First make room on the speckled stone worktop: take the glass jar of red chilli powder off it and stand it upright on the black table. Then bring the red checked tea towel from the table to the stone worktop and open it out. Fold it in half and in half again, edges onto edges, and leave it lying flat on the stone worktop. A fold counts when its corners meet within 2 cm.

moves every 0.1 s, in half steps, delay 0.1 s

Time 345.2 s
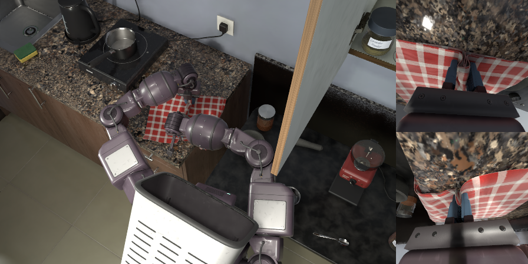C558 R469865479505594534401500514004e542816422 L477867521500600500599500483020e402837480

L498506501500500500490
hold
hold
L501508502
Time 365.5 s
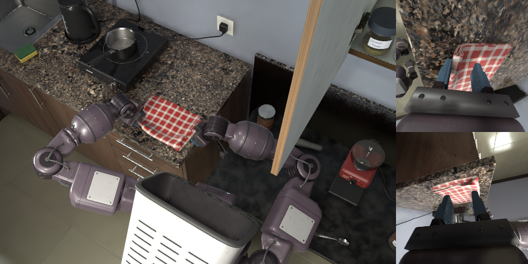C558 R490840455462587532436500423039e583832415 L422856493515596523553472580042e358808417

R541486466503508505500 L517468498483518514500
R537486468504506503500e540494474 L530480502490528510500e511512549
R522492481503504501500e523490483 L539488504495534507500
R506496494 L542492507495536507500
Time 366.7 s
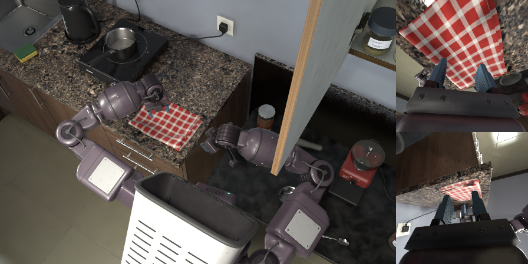C558 R498837449462585536432501427039e591831410 L448849495502600502597498524060e372817452

L552504504497536504500
L557504503499536503500
L557506501498536501500
L560508501500538500500
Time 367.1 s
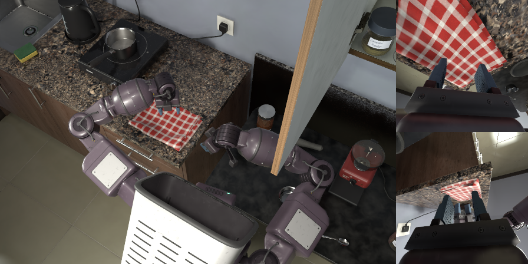C558 R498837449462585536432501427039e591831410 L460850496500600500600500496060e381823463

L560510501500538500500
L560512501500538500500e546522543
L562512501500536500500e548516538
L559512500500536500500e549520535
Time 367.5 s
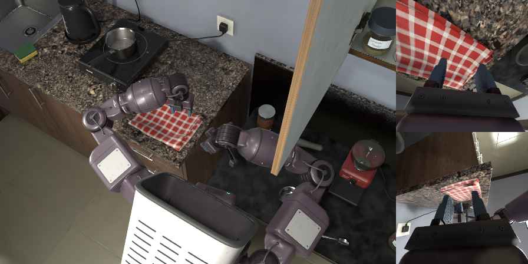C558 R498837449462585536432501427039e591831410 L473852496500600500595500468060e392828473

L551524502500538500500
L539536504500536500500
L520526503500522500500
hold
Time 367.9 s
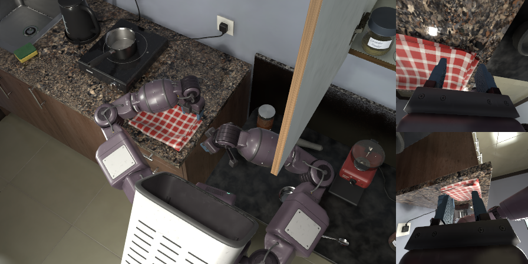C558 R498838449462585536432500427039e591831410 L481858497499600500585501447060e399832477

L500500500
hold
L500504500
L500514500
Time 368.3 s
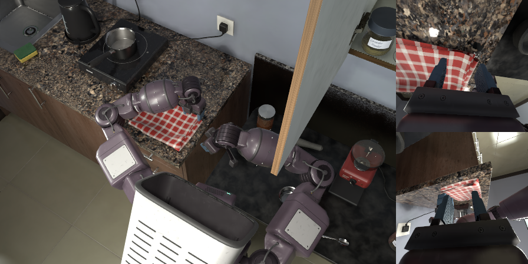C558 R498837449462585536432500427039e591831410 L481858497499600500585500447060e399832477

L501526502501500497500
L499530503
L497526504
L492514507
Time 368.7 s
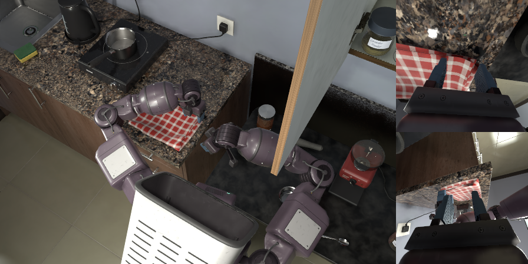C558 R498837449462585536432501427039e591831410 L481864497501600500585500447060e398833477

L485504510
R500500500 L483494511
L488490507
L491486505
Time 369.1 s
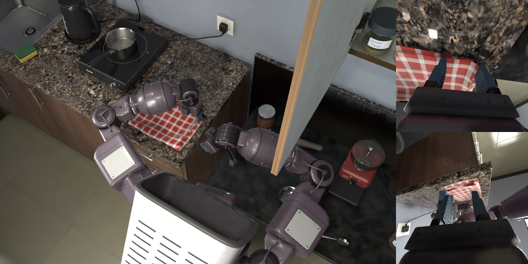C558 R498837449462585536432501427039e591831410 L478863499501600500585500447060e395832475

L491484505
L491482505
L491484505
L496490505
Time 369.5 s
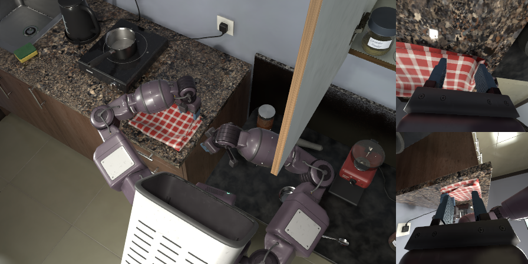C558 R498837449462585536432501427039e591831410 L476860500501600500585500447060e394831475

hold
hold
hold
L513502491
L526506481498500501500
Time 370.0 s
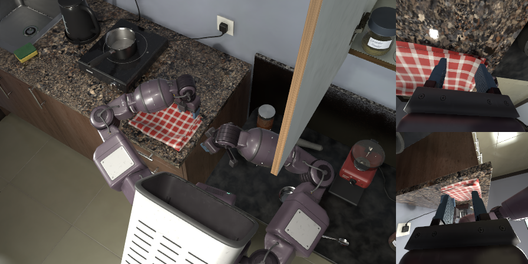C558 R498837449462585536432501427039e591831410 L477859500501600500585500447060e395832475

L527514483
L518518488
L508520493
L504518498
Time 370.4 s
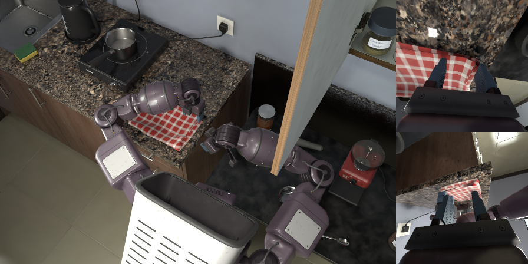C558 R497837449462585536432501427039e591831410 L481862497500600500585500447060e398834477

L500512500
L496504502
L489500506
L485500510
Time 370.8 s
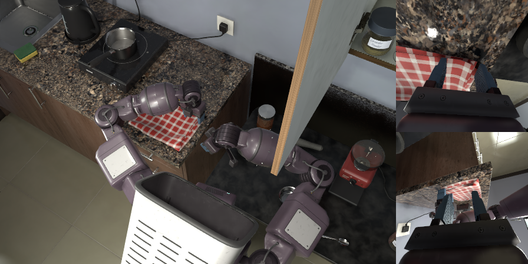C558 R498837449462585536432501427039e591831410 L481864497500600500585500447060e397834477

L483500511
L483500511
hold
L496500502
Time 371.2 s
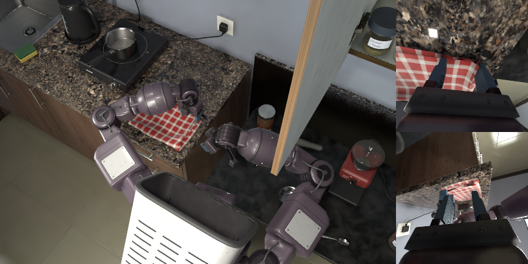C558 R498837449462585536432501427039e591831410 L478864499500600500585499447060e395833475

hold
hold
L500498500501500502494
hold
hold
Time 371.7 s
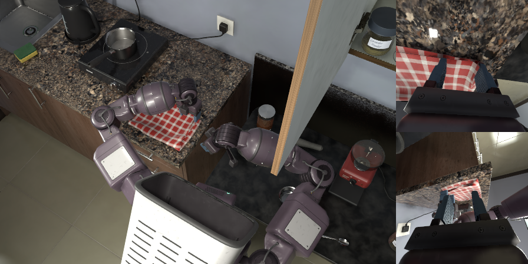C558 R498837449462585536432501427039e591831410 L477864499500600500585500447060e395833475

hold
L502500499500500500492
L504500498
L505500497500500500492
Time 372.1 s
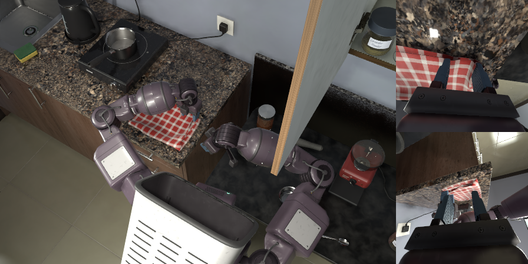C558 R498837449462585536432501427039e591831410 L478864499500600500585500447046e395833476

L507500496
L507500496500500500493
L507500496
L504500495500500500493
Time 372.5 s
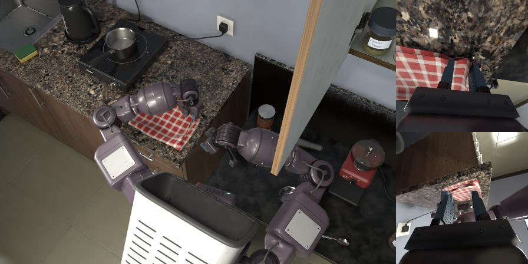C558 R498837449462585536432501427039e591831410 L479864498500600500585500447031e397834476

L504500495
L507500496500500500492e503492501
L507500496500500500493e505492502
L507500496500500500494e504500503
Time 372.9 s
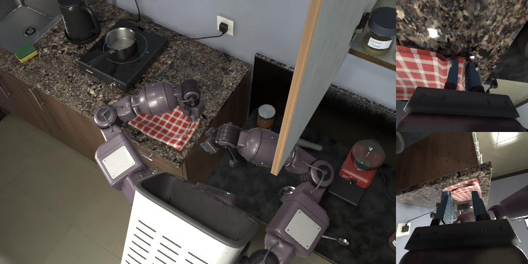C558 R498837449462585536432501427039e591831410 L481864498500600500585500447016e397833477

L505500497
L505500497500500500491
L506498494
L506500494500500500495
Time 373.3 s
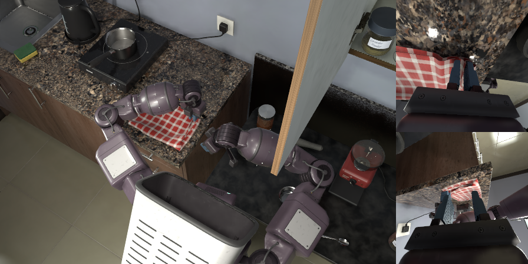C558 R498837449462585536432501427039e591831410 L482864497500600500585500447004e398833477

L505502497
L505502497
L505498497
hold
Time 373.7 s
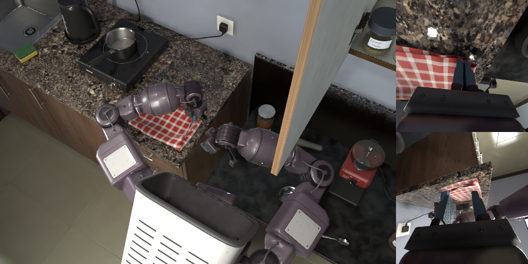C558 R498837449462585536432501427039e591831410 L483864496500600500585500447002e399834478

hold
hold
L498492501
L498484501
L498480501
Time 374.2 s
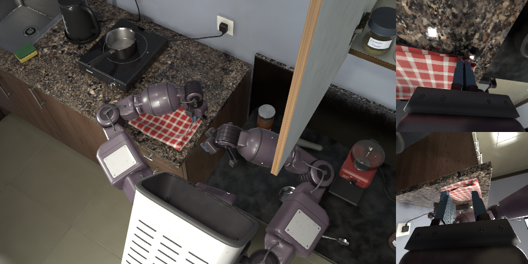C558 R498837449462585536432501427039e591831410 L483863496500600500585500447002e400833478

L498482501
L498482501
L498482501
hold
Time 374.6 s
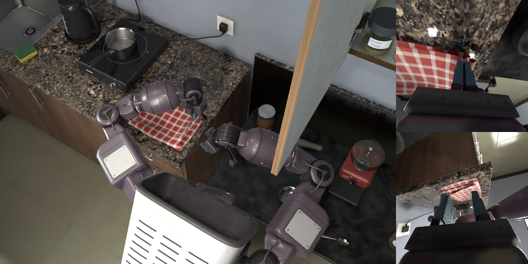C558 R498837449462585536432501427039e591831410 L483858496500600500585500447002e400832478

L500496500
hold
hold
L503500496
L505500493
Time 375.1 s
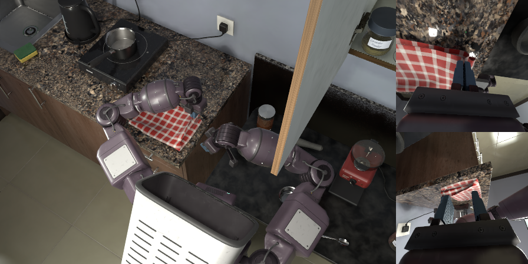C558 R498837449462585536432501427039e591831410 L483857496500600500585500447002e400832478

L509500491
L508500489
L506500490
L507500492
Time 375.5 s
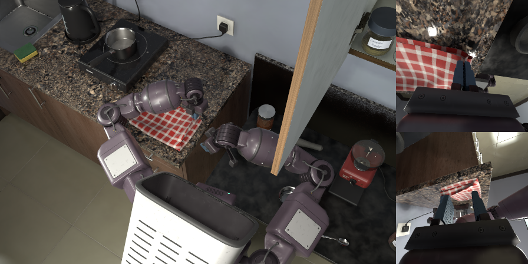C558 R498837449462585536432501427039e591831410 L484857494500600500585500447002e401833479

hold
hold
hold
L499502498
L497506499
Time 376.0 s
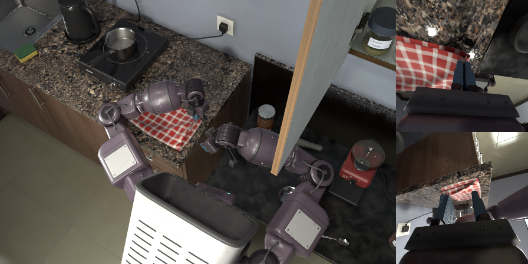C558 R498837449462585536432501427039e591831410 L485857493500600500584500446002e402833479

L495508498500500500510
L496506500500500500507
hold
L500502500
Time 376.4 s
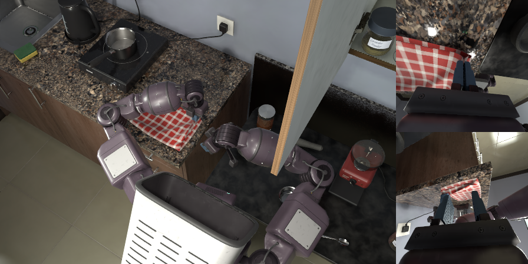C558 R498837449462585536432501427039e591831410 L484859493500600500585500447002e401833478

hold
hold
L500500500500500500508
hold
hold
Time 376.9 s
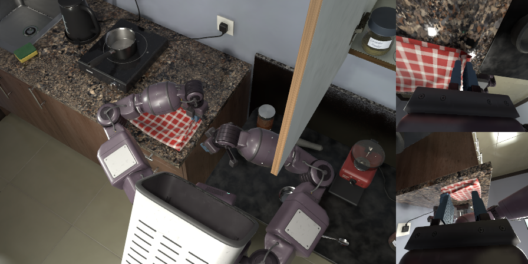C558 R498837449462585536432501427039e591831410 L484859493500600500585500447008e401833478

hold
hold
hold
L500500500500500500509
hold
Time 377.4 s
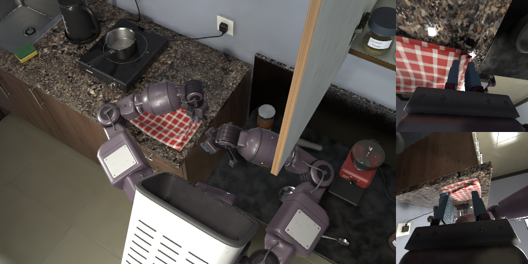C558 R498837449462585536432501427039e591831410 L484859493500600500585500447023e401833478

L500500500500500500509
hold
L500500500500500500508
hold
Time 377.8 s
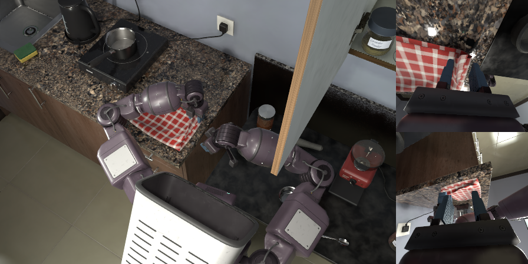C558 R498837449462585536432501427039e591831410 L484859493500600500585500447041e401833478

L500498500500500500503
L500486500
L501474502
L503464501
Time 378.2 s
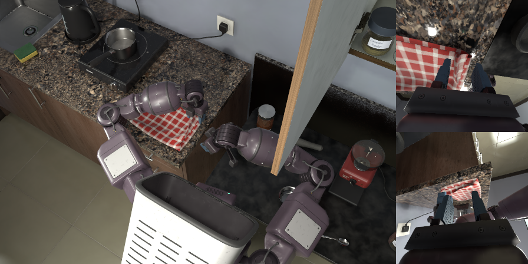C558 R498837449462585536432501427039e591831410 L484857493500600500585500447045e401832479

L503462501
L501474502
hold
hold
